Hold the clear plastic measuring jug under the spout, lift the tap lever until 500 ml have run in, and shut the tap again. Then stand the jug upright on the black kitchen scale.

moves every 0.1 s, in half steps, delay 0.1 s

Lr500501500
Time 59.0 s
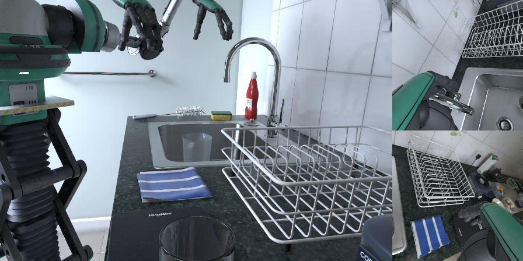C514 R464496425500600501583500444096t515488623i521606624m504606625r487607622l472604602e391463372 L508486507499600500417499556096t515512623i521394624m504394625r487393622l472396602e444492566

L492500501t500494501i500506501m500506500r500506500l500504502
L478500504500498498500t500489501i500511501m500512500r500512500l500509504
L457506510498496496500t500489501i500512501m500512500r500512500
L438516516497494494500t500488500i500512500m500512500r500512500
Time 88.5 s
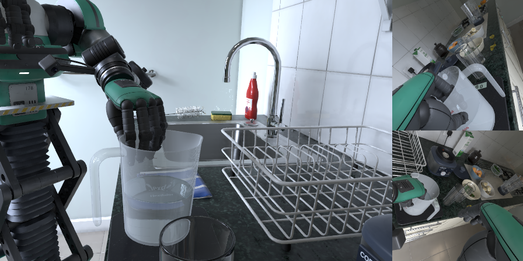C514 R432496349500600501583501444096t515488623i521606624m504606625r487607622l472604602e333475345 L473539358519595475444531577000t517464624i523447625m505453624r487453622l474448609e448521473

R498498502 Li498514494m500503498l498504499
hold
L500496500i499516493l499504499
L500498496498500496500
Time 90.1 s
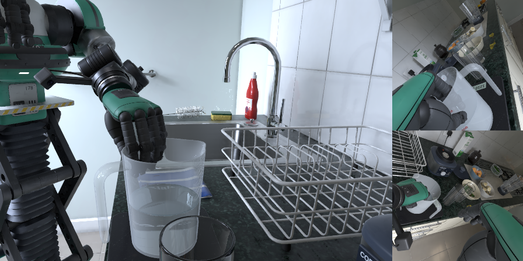C514 R431496350500600501583500444096t515488623i521606624m504606625r487607622l472604602e332475345 L474543354523594476445533577000t515462624i519446626m505452625r487453622l472449610e446521470

hold
hold
L498494500i500517493
hold
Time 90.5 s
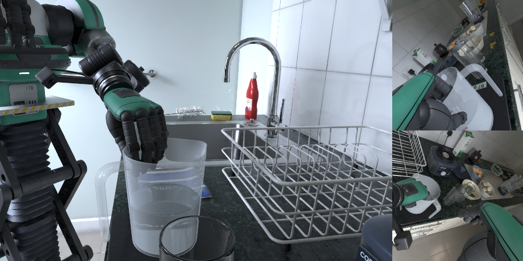C514 R432496350500600501583501444096t515488623i521606624m504606625r487607622l472604602e332475345 L474543355523595477445532577000t515463624i521446625m504453624r487453622l473449609e446521470

Lt491470485i498514494m500503498
L498498502i496504498m500500499l497504499
L500498502
Li498512495m500502499l499504499
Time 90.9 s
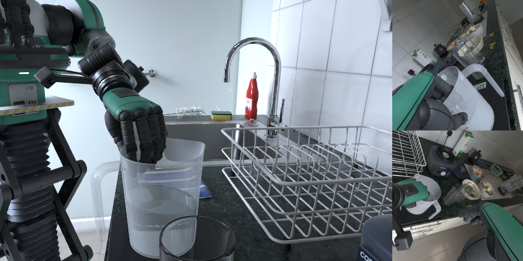C514 R431496350500600501583500444096t515488623i521606624m504606625r487607622l472604602e332475345 L474543354523595477445532577000t516463624i522446626m504453624r487453622l473449610e446521470

Li498516493l500505498
hold
hold
L500500500500500500500t496485494i499508497m500502499l500502500
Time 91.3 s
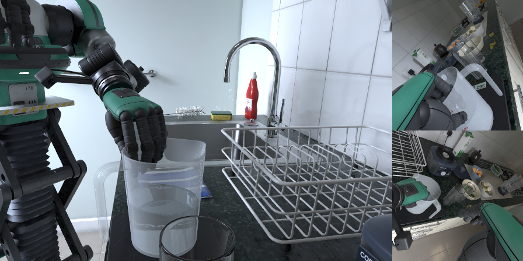C514 R431496350500600501583500444096t515488623i521606624m504606625r487607622l472604602e332475345 L474543355523595477445532577000t516463624i522446626m504453624r487453622l473450609e446521470

Lt500499500i501500500m500499500l500499500
Lt500501500i500499500r500499500l500498500
Lt499501500i501498500m500498500r500498500l501500499
Lt499502500i500498500m500497500r500497500l499498500
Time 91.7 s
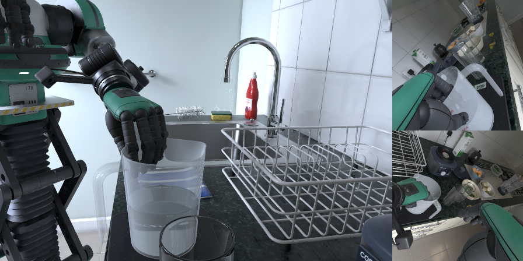C514 R431496350500600501583500444096t515488623i521606624m504606625r487607622l472604602e332475345 L474543354523595477445532577002t517465624i522444626m504451624r487452622l474447610e446520470

Lt499502500i500497500m500497500r500496500l499497500
L500500502t498506500i500495500m500490501r500493500l499491500
Li499496499m500490501r500489500l499489500
Lt499502500i499498499l499493499
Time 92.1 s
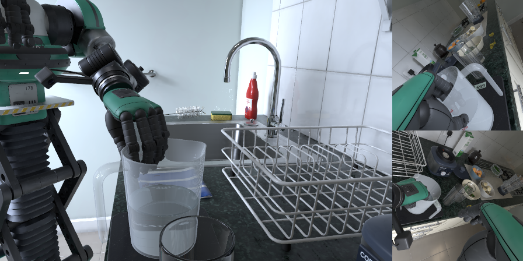C514 R431496350500600501583500444096t515488623i521606624m504606625r487607622l472604602e332475345 L474543355523595477445532577011t516468624i522440626m504445625r487446622l473442610e446521470

Lt500498500
Lt500497500
hold
hold
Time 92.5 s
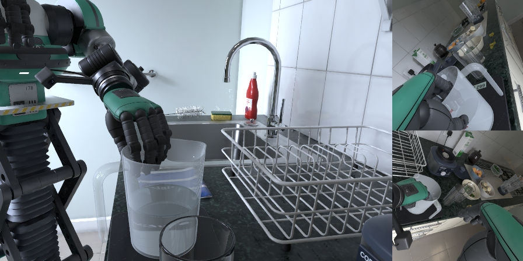C514 R431496350500600501583500444096t515488623i521606624m504606625r487607622l472604602e332475345 L474543355523595477445532577014t515468624i521439625m504439625r487439622l472437609e446521470

L500488500t500506500i500494500m500493500r500493500l500493500
L500474500t500512500i500488500m500488500r500488500l500489501
L500454500t500516500i500484500m500484500r500483500l500484500
L498438500t500517500i500483500m500483500r501488500l500486500
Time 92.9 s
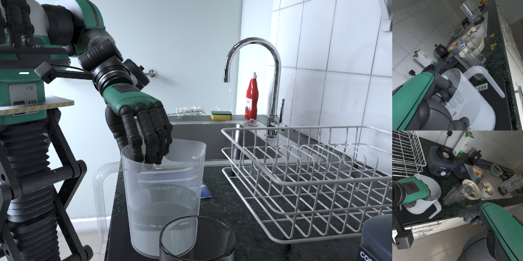C514 R431496350500600501583500444096t515488623i521606624m504606625r487607622l472604602e332475345 L474540355523595477445532577029t515475624i521431625m504431625r487430622l472429609e447520470

L496418504r500489499l501491500
L491408511i500494500
L473420536l500497500
L454444562e521508534
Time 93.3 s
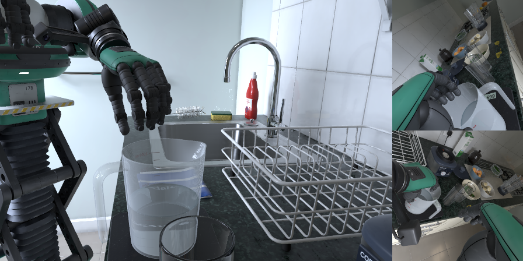C514 R431496350500600501583500444096t515488623i521606624m504606625r487607622l472604602e332475345 L473523356523594477445532577057t515489624i521417625m504417625r487417621l473417609e449515468

L447466573
L451474568
L463484549
L475490532
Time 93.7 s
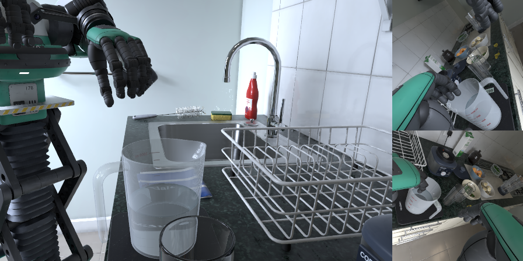C514 R431496350500600501583500444096t515488623i521606624m504606625r487607622l472604602e332475345 L463516370523594476445533577058t515490624i521417625m504417625r487417621l473415609e452518475

L487496515
hold
L500500502
hold
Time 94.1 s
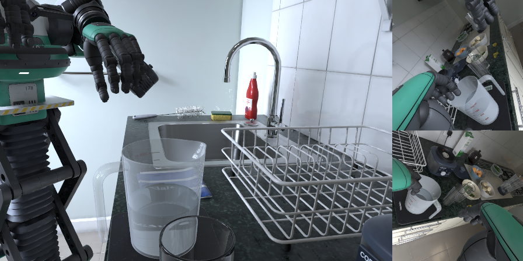C514 R431496350500600501583500444096t515488623i521606624m504606625r487607622l472604602e332475345 L460515373523595476445532577058t515490624i521417625m504417625r487417621l473415609e452519477

hold
L500500500
hold
hold
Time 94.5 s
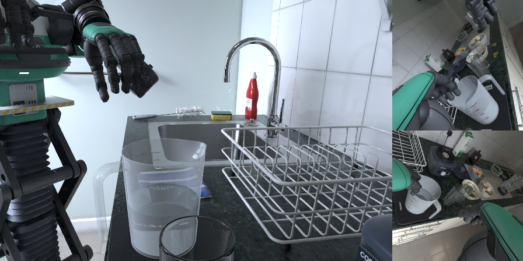C514 R431496350500600501583500444096t515488623i521606624m504606625r487607622l472604602e332475345 L460515373523595477445532577058t515490624i521417625m504417625r487417621l473415609e452519477

hold
hold
hold
hold
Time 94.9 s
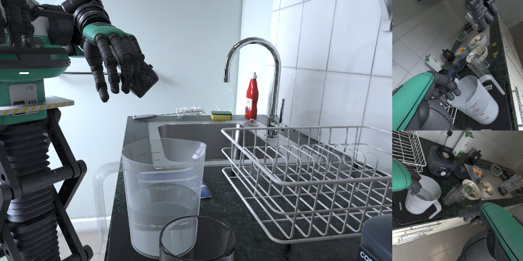C514 R431496350500600501583500444096t515488623i521606624m504606625r487607622l472604602e332475345 L460515373523595477445532577058t515490624i521417625m504417625r487417621l473415609e452519477

hold
hold
hold
hold
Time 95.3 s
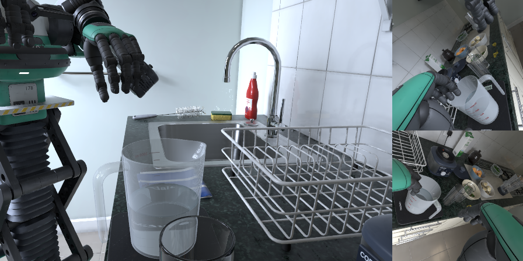C514 R431496350500600501583500444096t515488623i521606624m504606625r487607622l472604602e332475345 L460515373523595477445532577058t515490624i521417625m504417625r487417621l473415609e452519477

done
